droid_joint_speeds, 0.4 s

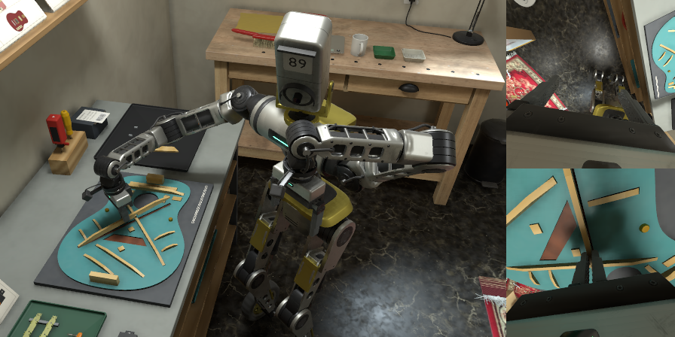R joints 48 45 -43 79 -115 101 24, 483 -326 57, -8 8 -99, -6 -100 -7, 7. L joints -11 135 39 103 138 -97 37, 342 265 425, 0 0 -100, 0 -100 0, 110. Torso joints 437. Base. Camera 930 755 1181, -53 -56 -64, -74 67 3

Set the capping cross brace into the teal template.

[0.02, -0.03, -0.01, -0.08, -0.01, 0.02, -0.01, 1.00, 0.00, 0.00, 0.00, 0.00, 0.00, 0.00, 0.00, 0.00, 0.000, 0.000, 0.000, 0.000]
